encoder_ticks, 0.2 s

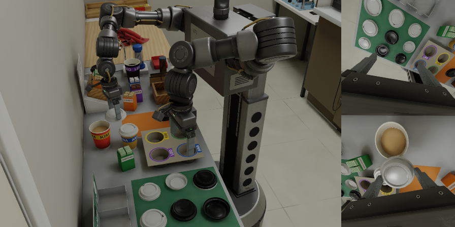R joints 102 7 -105 87 -70 15 -11, 540 -25 153, -1 13 -99, 5 -99 -13, 86. L joints -30 131 33 117 -68 28 145, 434 416 282, 0 0 -100, 0 -100 0, 110. Torso joints 720. Base. Camera 782 1157 955, -32 -76 -57, -91 41 -3
3211,2125,853,3034,1257,2218,1917,86,1705,3543,2423,3383,1270,2371,3700,110,720,0,0,2048

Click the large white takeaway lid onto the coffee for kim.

3214,2106,858,2999,1249,2197,2112,83,1708,3543,2423,3382,1268,2374,3699,110,718,0,0,2048
